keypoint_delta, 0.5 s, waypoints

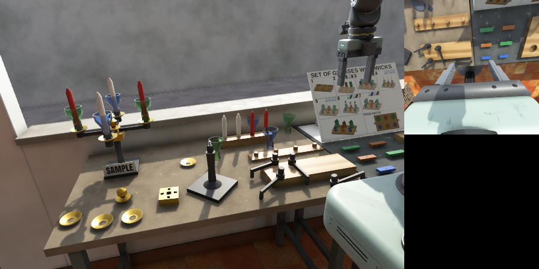R 456 196 794, 0 100 0, 98 0 18, 80. Base. Camera 488, -3 40 92, 100 7 0

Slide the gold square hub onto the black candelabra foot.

R333562441499500502499501499
